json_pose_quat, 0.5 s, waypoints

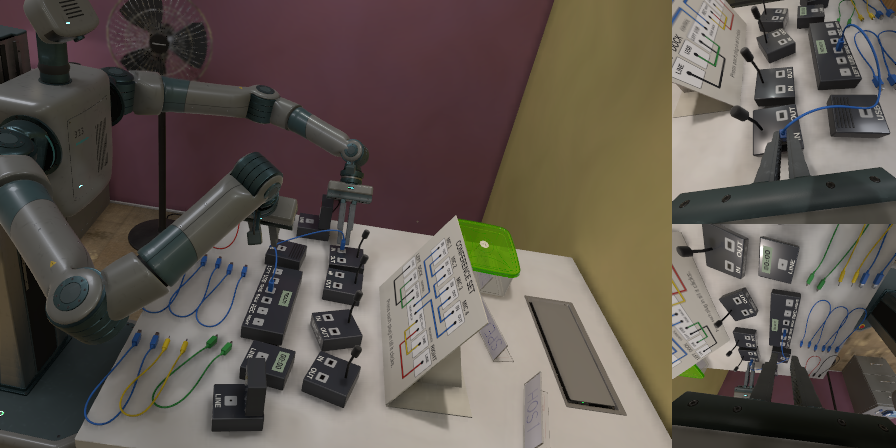R 603 -188 285, 0 57 -82, -100 1 0, 24. L 759 207 69, 6 -58 -81, -99 -11 0, 11. Base. Camera 778 -1199 949, -3 86 -51, 98 12 15
{"right": {"position": [0.603, -0.188, 0.285], "rotation": [0.212, -0.672, 0.678, 0.210], "gripper": 0.024}, "left": {"position": [0.759, 0.207, 0.069], "rotation": [0.204, 0.708, -0.637, 0.227], "gripper": 0.011}, "base": [0.000, 0.000, 0.000]}

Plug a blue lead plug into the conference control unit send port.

{"right": {"position": [0.603, -0.187, 0.286]}, "left": {"position": [0.758, 0.207, 0.058], "rotation": [0.204, 0.708, -0.636, 0.227], "gripper": 0.000}}
